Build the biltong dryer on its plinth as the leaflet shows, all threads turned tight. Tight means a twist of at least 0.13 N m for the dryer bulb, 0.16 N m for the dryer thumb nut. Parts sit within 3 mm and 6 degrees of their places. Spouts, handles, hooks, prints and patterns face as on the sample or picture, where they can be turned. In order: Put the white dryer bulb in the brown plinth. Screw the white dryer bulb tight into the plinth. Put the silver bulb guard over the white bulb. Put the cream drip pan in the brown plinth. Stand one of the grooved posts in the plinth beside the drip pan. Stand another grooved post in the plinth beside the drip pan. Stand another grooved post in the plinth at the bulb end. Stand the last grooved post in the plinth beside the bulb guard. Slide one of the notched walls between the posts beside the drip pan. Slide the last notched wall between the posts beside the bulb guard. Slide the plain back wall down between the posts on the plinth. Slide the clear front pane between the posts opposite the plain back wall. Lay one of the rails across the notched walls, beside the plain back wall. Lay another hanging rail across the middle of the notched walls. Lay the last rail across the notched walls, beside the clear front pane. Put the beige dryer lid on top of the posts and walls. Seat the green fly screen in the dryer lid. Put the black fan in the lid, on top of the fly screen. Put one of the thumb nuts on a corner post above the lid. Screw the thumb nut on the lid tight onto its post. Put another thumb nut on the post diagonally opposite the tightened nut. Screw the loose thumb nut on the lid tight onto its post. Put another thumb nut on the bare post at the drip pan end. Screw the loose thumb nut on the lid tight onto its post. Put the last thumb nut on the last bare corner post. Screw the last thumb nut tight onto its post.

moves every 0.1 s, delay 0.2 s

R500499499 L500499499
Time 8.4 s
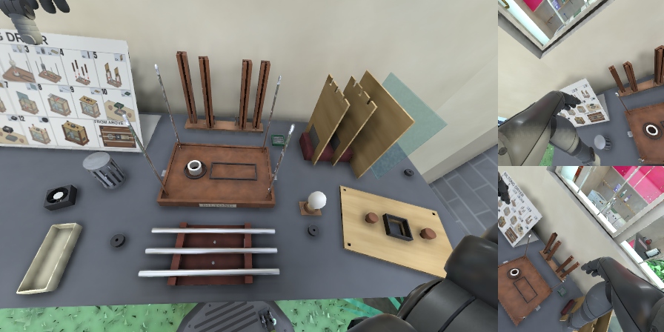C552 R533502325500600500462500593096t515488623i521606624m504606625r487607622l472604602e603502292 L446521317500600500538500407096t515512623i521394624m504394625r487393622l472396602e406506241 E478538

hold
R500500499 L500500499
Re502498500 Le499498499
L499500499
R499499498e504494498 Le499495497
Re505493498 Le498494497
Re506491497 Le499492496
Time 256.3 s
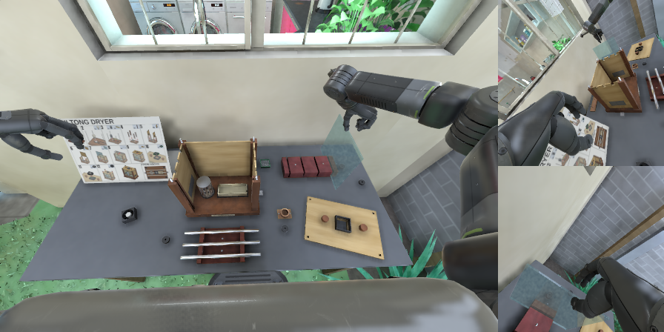C554 R601614376513599501599487507026t515526625i523567626m507567626r490540566l478539559e608550308 L391587321516598513423520439040t515481624i524426626m506426625r490460566l478461560e371552227 E498554

R501521499
R501520499
R501515499
R501510499e497502502
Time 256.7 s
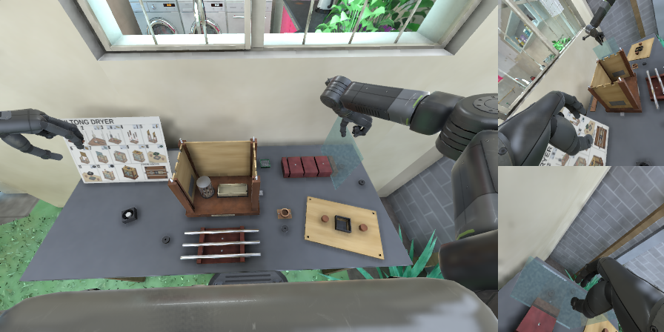C554 R601623376513599500599487506026t515526625i523567626m507567626r490540566l478539559e607555308 L391587321516598513423520439040t515481624i524426626m506426625r490460566l478461560e371552227 E498554

R501504499
R500500499501500500500
R501499499
Rt500504500i500497500m500496500
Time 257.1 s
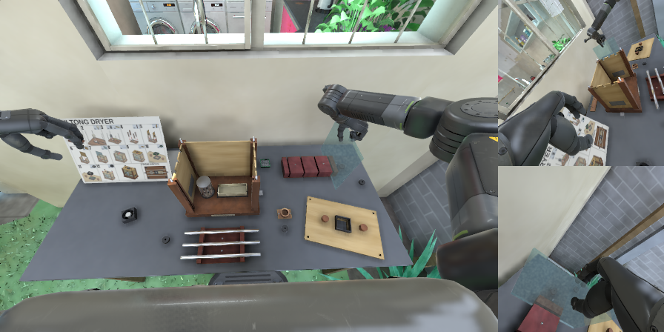C554 R601627376513599501599487506026t515526625i523567626m507567626r490540566l478539559e605556309 L391587321516598513423520439040t515481624i524426626m506426625r490460566l478461560e370552227 E498554

Rt500506500i500495500m500494500
Rt500506500i500495500m500494500
Rt500506500i500494500m500494500
Rt500506500i500494500m500494500
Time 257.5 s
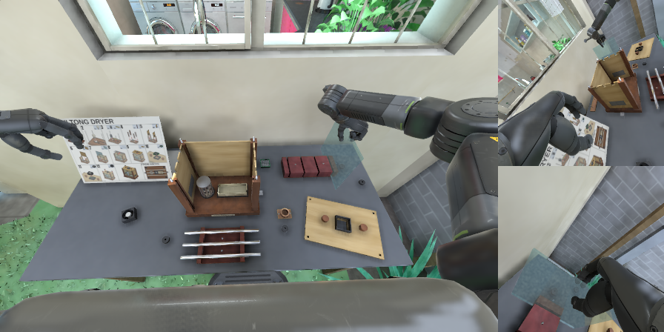C554 R601627376513599501599487506020t515529625i523565626m507564626r490540566l478539559e606556309 L391587321516598513423520439040t515481624i524426626m506426625r490460566l478461560e371552227 E498554

Rt500505500i500494500m500493500
Rt500506499i500494499m500493499
Rt500506499i500494499m500494499
Rt500501500i500495500m500498499
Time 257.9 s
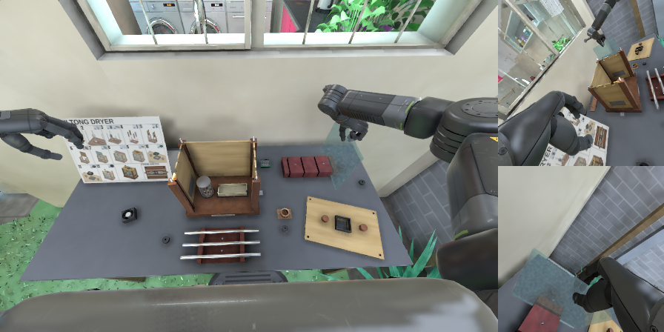C554 R601627376513599501599487506006t515536625i523558626m507557626r490540566l478539559e606556309 L391587321516598513423520439040t515481624i524426626m506426625r490460566l478461560e371552227 E498554

Rt500502499i500501500m499498499
Rt501509497i499498499m499495498r500500499l500500499
Rt502516494i499496497m499493496r500500497l500500497
Rt502518493i498492497m499491495l501500497
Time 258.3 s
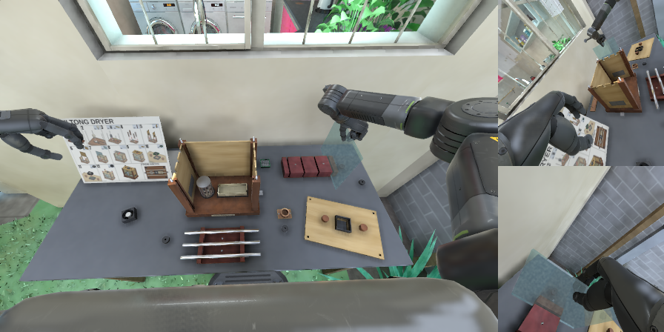C554 R601627376513599501599487506002t515536625i524554626m507554626r490540566l478539559e606556309 L391587321516598513423520439040t515481624i524426626m506426625r490460566l478461560e371552227 E498554

R501498499r500500497
R501492499m499490495r500500497l501501498
R501485499t502516494l501501498
R501476499r500500497l500500498
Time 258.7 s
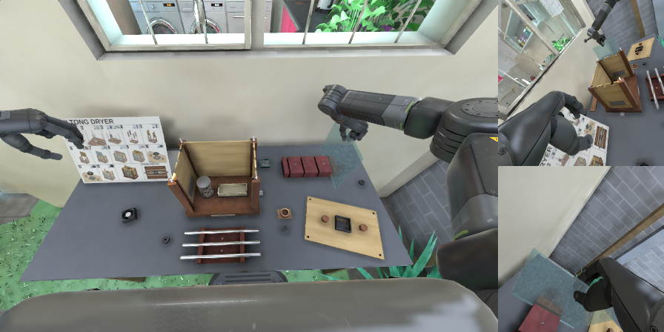C554 R601627376513599501599487506000t515539624i523554625m506554626r490540563l479539556e606556309 L391587321516598513423520439040t515481624i524426626m506426625r490460566l478461560e370552227 E498554

R500470499r500500497l500500498
R500474499
R501483499m500491495r500501497l500501498
R501491499
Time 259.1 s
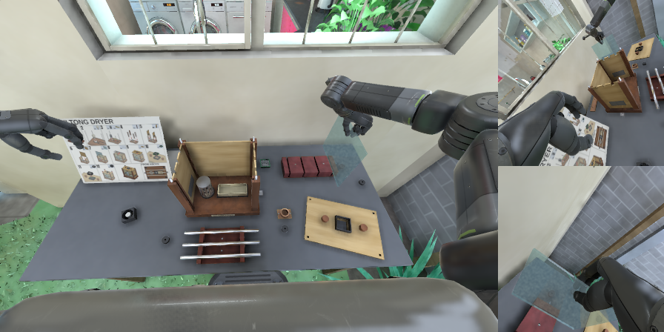C554 R601619376513599501599487506000t515539624i523553625m505553626r490540560l479540554e607553308 L391587321516598513423520439040t515481624i524426626m506426625r490460566l478461560e370552226 E498554

hold
Rt501517494m500492496r499501499l500501499
hold
R500497499
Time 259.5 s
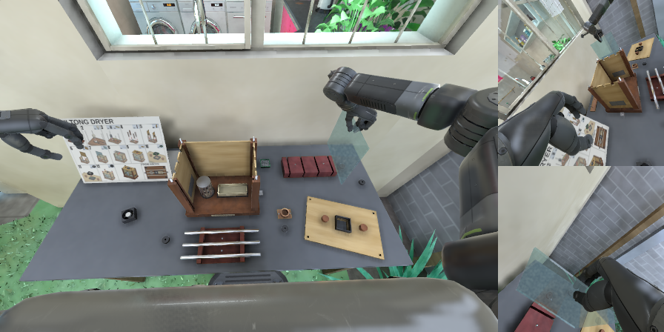C554 R601615376513599501599487506000t515538624i523554625m506553625r490541557l479541552e608551307 L391587321516598513423520439040t515481624i524426626m506426625r490460566l478461560e370552226 E498554

R500495499r500502499
R500491499500498500500
R501484499500496500500
R501477498500495500500e506485494
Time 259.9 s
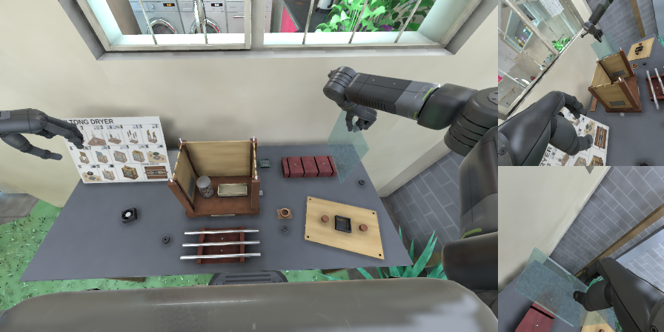C554 R601615376513599501599487506000t515538624i523554625m507553626r490542556l478542551e608551307 L391587321516598513423520439040t515481624i524426626m506426625r490460566l478461560e370552226 E498554

R501468498500493500500
R501461498500491500500
R501453499500489501500
R500450499500488501500
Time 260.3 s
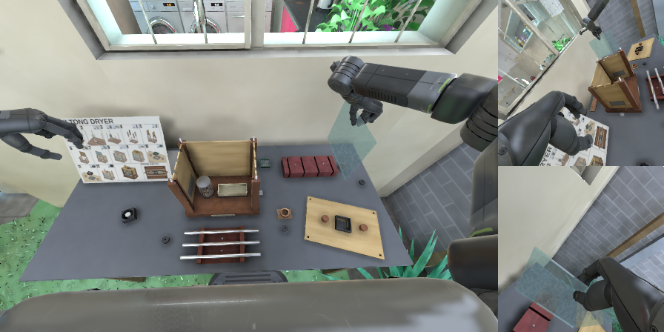C554 R601605376513599502598487514000t515538624i523554625m507553626r490543556l478542551e611545305 L391586321516598513423520439040t515481624i524426626m506426625r490460566l478461560e370552226 E498554

R498446498501487500500e510475486
R494447495500486500500
R486450491500485500500
R477456487500484500500
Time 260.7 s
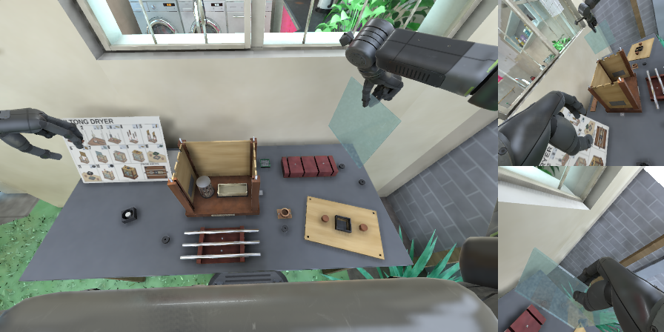C554 R601585376512599505594487531000t515538624i523554625m507553626r490543556l478542551e615536300 L391586321516598513423520439040t515481624i524426626m506426625r490460566l478461560e370552226 E498554

R468465483500484500500
R461474480500484500500e500486494
R456483479500485500500e497488498
R454488478500487501500e493490502
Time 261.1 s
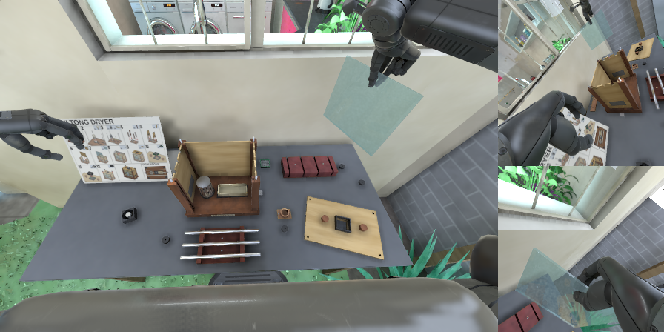C554 R591566371511599508584487553000t515538624i523554625m507553626r490543556l478542551e618529296 L391587321516598513423520439040t515481624i524426626m506426625r490460566l478461560e370552227 E498554

R454491478500487501500e491491504
R454492477500487501500e488486504
R454492477500487501500e485480503
R454492477500487500500e483482505
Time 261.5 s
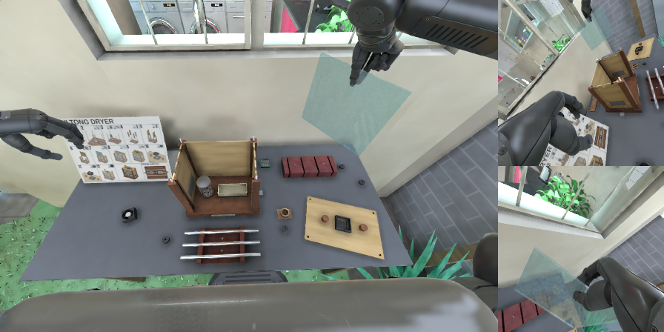C554 R571561361509599510570487570000t515538624i523554625m507553626r490543556l478542551e615524296 L391587321516598513423520439040t515481624i524426626m506426625r490460566l478461560e370552227 E498554

R453492477500487500500e480485508
R454492477500487501500e478479504
R455492478500487501500e476478503
R455492477500487501500e475483505
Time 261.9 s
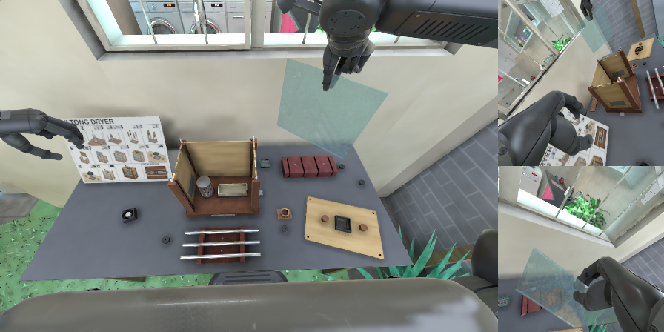C554 R550558351507599512555486582000t515538624i523554625m507553626r490543556l478542551e608517298 L391587321516598513423520439040t515481624i524426626m506426625r490460566l478461560e371552227 E498554

R454492477500487501500e473488508
R454492477500487500500e471488508
R454492478499487500500e469488507
R454492478500487501500t500516494e469489506
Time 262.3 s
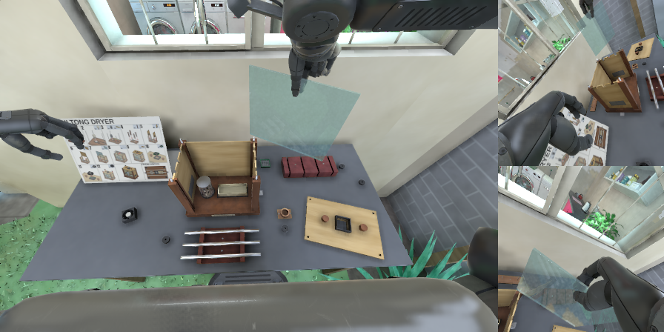C554 R530556341503599513538486592000t515538624i523554625m507553626r490543556l478542551e597509300 L391587321516598513423520439040t515481624i524426626m506426625r490460566l478461560e371552227 E498554

R455492478500487501500e468491505
R456492478500487501500e467491504
R457492478500488501500e467492503
R458492479500488501500e467494502
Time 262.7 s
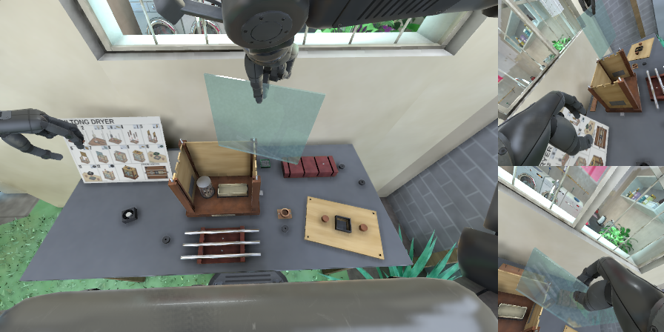C554 R509553331501599514519487597000t515538624i523554625m507553626r490543556l478542551e583505303 L391587321516598513423520439040t515481624i524426626m506426625r490460566l478461560e371552227 E498554

R461495481500488500500e469496501
R467499484500489500500e473498501
R477508488500490501500e483503504
R488516493500491501500e492508506
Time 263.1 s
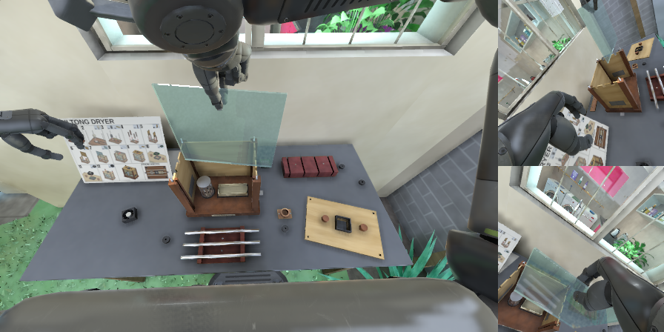C554 R490551322498599513501487599000t515538624i523554625m507553626r490543556l478542551e570502303 L391587321516598513423520439040t515481624i524426626m506426625r490460566l478461560e371552227 E498554

R496517497500494500500e495508506
R498513499500496499500e494505504
R497508499500497497500
R495505499500498495500
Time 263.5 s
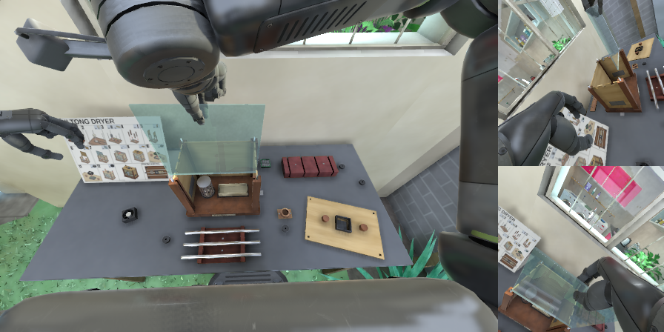C554 R483557318497599513488487598000t515538624i523554625m507553626r490543556l478542551e565504305 L391587321516598513423520439040t515481624i524426626m506426625r490460566l478461560e371552227 E498554

R493502499501500494500
R492500498501500493500
R493500498500500492500
R494500499500500493500
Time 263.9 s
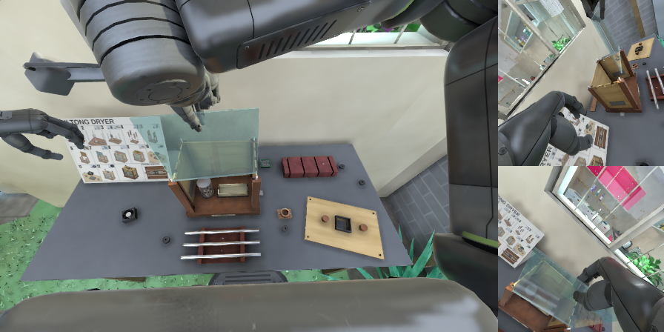C554 R480561318503599513484487598000t515538624i523554625m507553626r490543556l478542551e560505306 L391587321516598513423520439040t515481624i524426626m506426625r490460566l478461560e371552227 E498554

R495500500501500494500
R497500500501500496500
R498499499500500497500
R499498499
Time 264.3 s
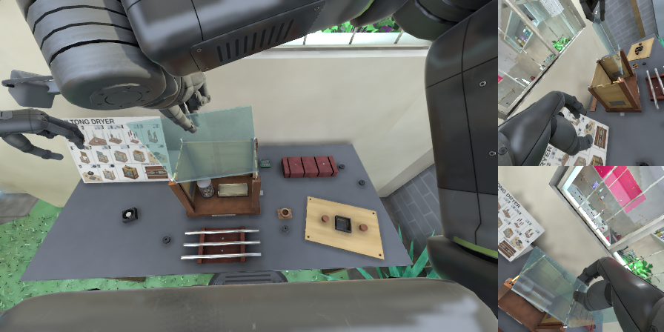C554 R477561317514598514483488598000t515538624i523554625m507553626r490543556l478542551e552504304 L391587321516598513423520439040t515481624i524426626m506426625r490460566l478461560e371552227 E498554

hold
hold
hold
hold
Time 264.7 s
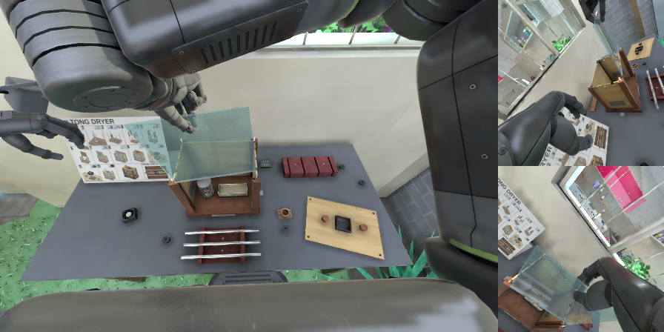C554 R476562317516598514483489598000t515538624i523554625m507553626r490543556l478542551e550504303 L391587321516598513423520439040t515481624i524426626m506426625r490460566l478461560e371552227 E498554

hold
R502498500
hold
hold
